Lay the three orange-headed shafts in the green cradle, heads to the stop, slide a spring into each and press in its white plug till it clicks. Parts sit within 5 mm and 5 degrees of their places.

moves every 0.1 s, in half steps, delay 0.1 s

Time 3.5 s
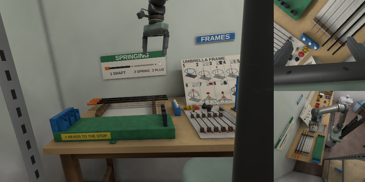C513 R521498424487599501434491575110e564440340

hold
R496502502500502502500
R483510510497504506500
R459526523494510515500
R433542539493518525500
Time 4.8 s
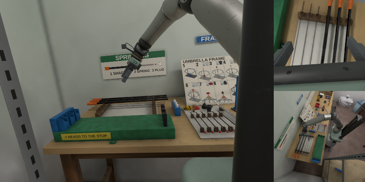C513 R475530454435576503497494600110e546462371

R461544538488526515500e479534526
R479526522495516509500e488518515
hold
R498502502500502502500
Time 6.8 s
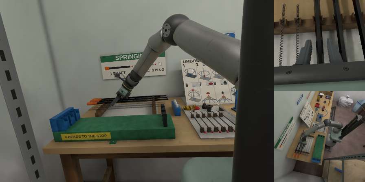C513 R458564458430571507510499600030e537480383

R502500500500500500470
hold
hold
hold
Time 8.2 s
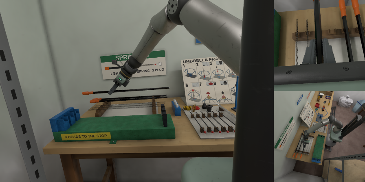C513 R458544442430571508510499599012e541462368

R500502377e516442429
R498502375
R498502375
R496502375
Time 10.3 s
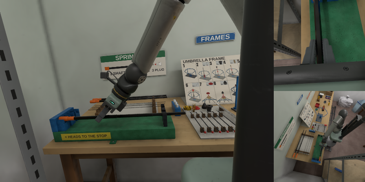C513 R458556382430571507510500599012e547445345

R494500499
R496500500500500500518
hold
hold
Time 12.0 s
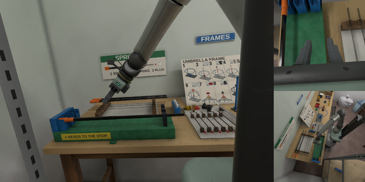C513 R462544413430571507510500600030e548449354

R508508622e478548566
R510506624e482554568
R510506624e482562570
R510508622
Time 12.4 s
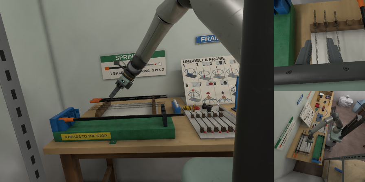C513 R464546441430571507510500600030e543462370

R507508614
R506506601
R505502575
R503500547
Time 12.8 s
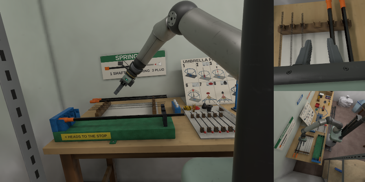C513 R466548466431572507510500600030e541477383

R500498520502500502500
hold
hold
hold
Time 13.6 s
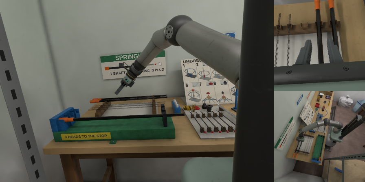C513 R464552468430571507510499600030e539483386

R477562503
R486542500
R494518499
R498506500
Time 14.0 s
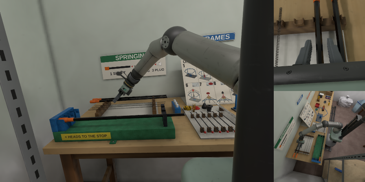C513 R460564469430571507510499600030e537489388

hold
R500500500500500500470
hold
R500500500
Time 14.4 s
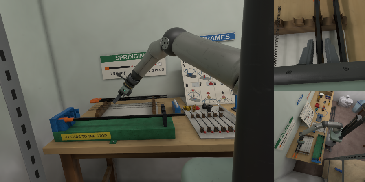C513 R459564469430571507510499600012e537489388

hold
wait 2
R500486500
R500466500
R499436494
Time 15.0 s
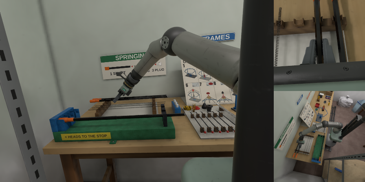C513 R459559469430571507510499600012e537487388

R500418484
R501422456
R500444428
R498470399e510412431
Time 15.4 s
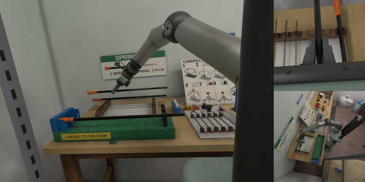C513 R459545459430571508510499600012e539473379

R497492383
R498502375
R500502375
R500502375
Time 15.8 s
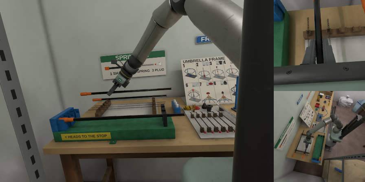C513 R459544430430571508510499599012e543457363

R500502375
R498502377
R498502379
R500506395
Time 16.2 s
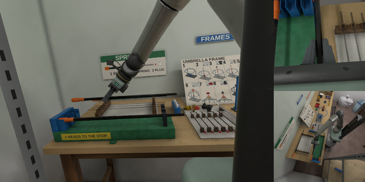C513 R459544403430571508510499600012e549447350

R500510415
R500518450
R499522478
R500518496
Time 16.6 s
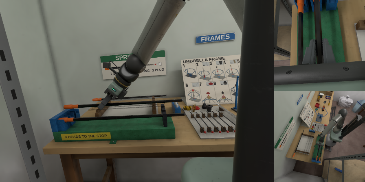C513 R459548393430571507510499600012e550445346

hold
hold
hold
R500510500
R502522500
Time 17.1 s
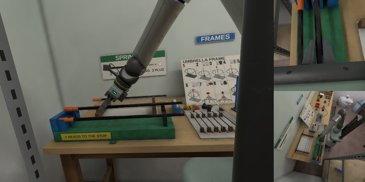C513 R459549393430571507510499600012e550445347

R502532500
R500534500e486514516
R494524499
R492508499
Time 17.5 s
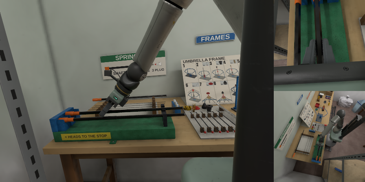C513 R459556393430571507510499600012e547448350

R494500501
R496500502500500502518
hold
hold
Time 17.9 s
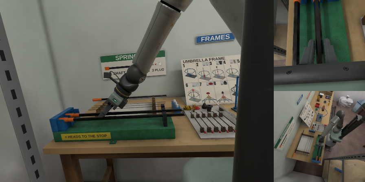C513 R458556394429570507510500600030e547448351

hold
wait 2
R502486500
R506468503
R511448513
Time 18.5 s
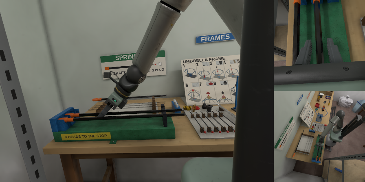C513 R458554394429570507510500600030e548447349

R514440534
R514454566
R511480598
R509500616
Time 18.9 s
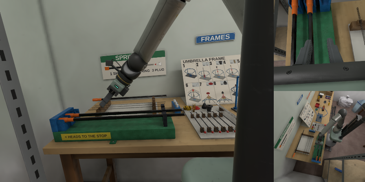C513 R461543404429570507510499600030e550447350

R510506620
R510506622
R510508624
R510508624
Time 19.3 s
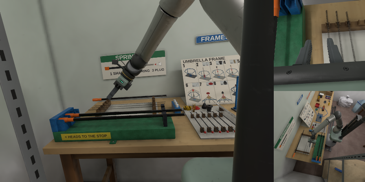C513 R463544431429571507509500600030e546457364

R510508624
R508506622
R510508622
R507506614
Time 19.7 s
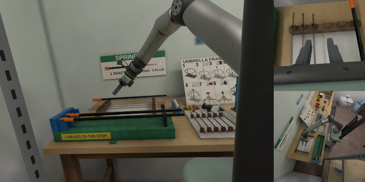C513 R465546458430571507509500600030e542473380

R506504601
R504502573502502500500
R503500545
R500498520
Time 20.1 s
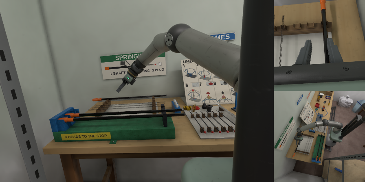C513 R467548477430571507510500600030e541490391

hold
hold
R500498500
hold
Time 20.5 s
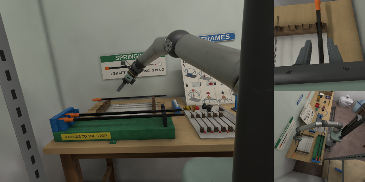C513 R467548478430571508510499599030e541491391

hold
R494514501
R486530502
R475554503
R471568503
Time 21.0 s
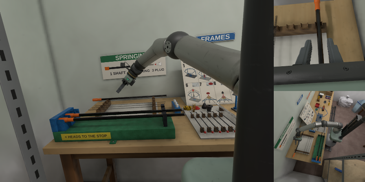C513 R465552479430571508510499599030e539495392

R477562503
R486540500
R494518499500500500500
R498506500
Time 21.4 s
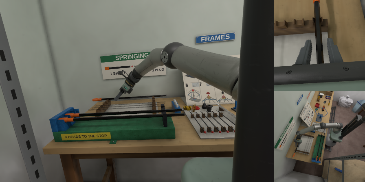C513 R460564479430571507510500600030e537502394

hold
R502500500500500500470
hold
hold
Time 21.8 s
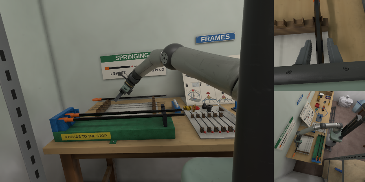C513 R460564479430571507510500600012e537502394

hold
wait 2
R500486500
R500466500
R498436496
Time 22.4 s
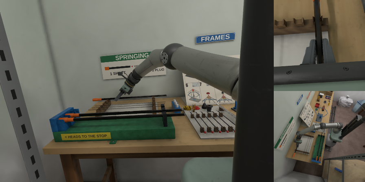C513 R460560479430571507510500599012e537500393

R500418486
R501424458e499416460
R500444428
R500470399
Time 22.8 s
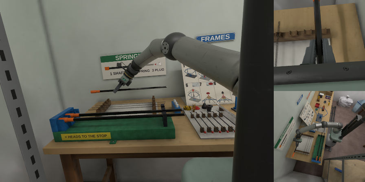C513 R460546473429570508510499599012e537483385

R499490383
R498502375
R500504375
R502504375
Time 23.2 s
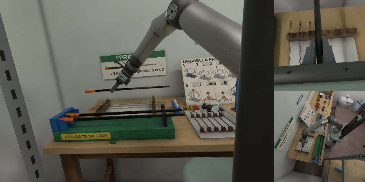C513 R460544447429570508510499599012e542462369

R500502375
R498504375
R500504379
R500504395
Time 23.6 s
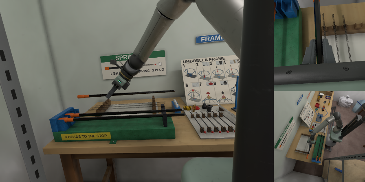C513 R460544420429570508510499599012e547450355

R500508417
R500518450
R501524478
R500518496
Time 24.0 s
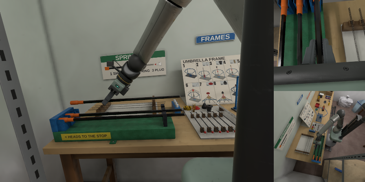C513 R460547405430571508510499599012e549447351

hold
R500500500
hold
R500502500
R500510500
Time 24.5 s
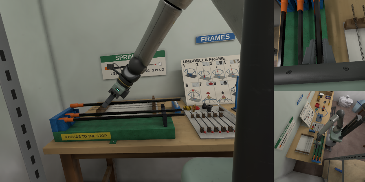C513 R460549405430571507510499600012e549448351

R500522500
R500532500e488510517
R500534500
R494524499
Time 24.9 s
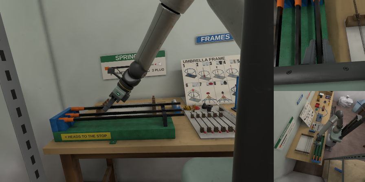C513 R460555405430571507510500600012e547450355

R492508501
hold
R496500500500500500518
hold
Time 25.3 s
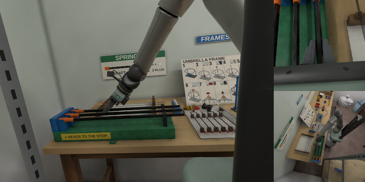C513 R459556405430571507510499599018e546451356

hold
hold
hold
hold
R504484500
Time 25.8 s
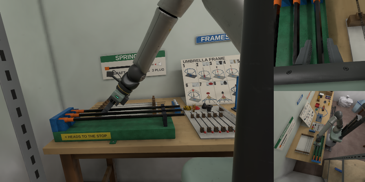C513 R459556405430571507510499600030e546451356

R506468503
R501446512
R492436531500500500495
R477450560
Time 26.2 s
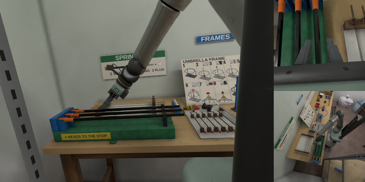C513 R459545408430571507510499600030e548448351

R460472588500500498493
R451490595
R452496587500500498500
R464500566
